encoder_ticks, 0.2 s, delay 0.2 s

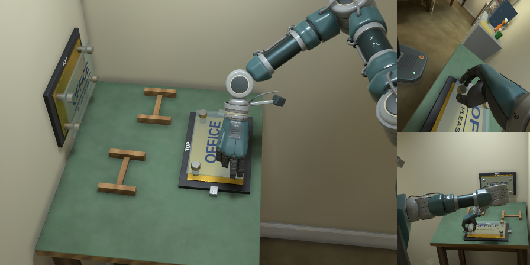R joints 58 100 -89 108 130 -49 -89, 318 -380 909, 0 0 -100, 33 94 0, 26, tips 15 26 125, 24 68 125, 6 67 126, -10 40 66, -22 39 60. Torso joints 750. Base. Camera 597 399 1919, -15 -67 -73, -98 21 1
2704,3191,1034,3280,3528,1495,1036,26,15,26,125,24,68,125,6,67,126,-10,40,66,-22,39,60,750,0,0,2048

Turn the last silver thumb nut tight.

2714,3119,1070,3213,3494,1299,865,26,15,26,125,24,68,126,6,67,126,-10,40,66,-21,39,60,750,0,0,2048
